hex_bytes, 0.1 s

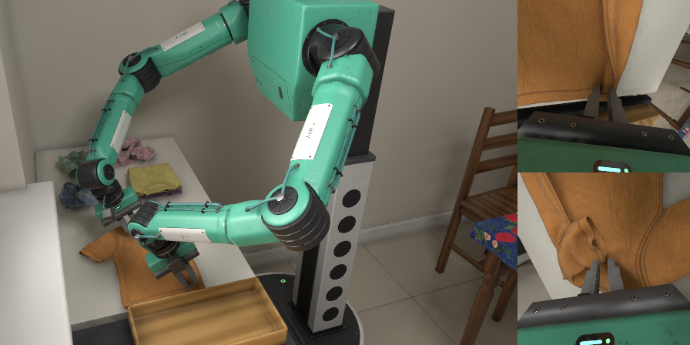R -284 827 1117, 40 91 14, -83 42 -36, 14. L -113 828 928, 41 90 14, 83 -43 35, 14. Base. Camera 1633, 3 49 87, 100 -7 0

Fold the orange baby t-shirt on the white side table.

7FB83E7E2800800800DFE8037C07E3800800800E05800800800
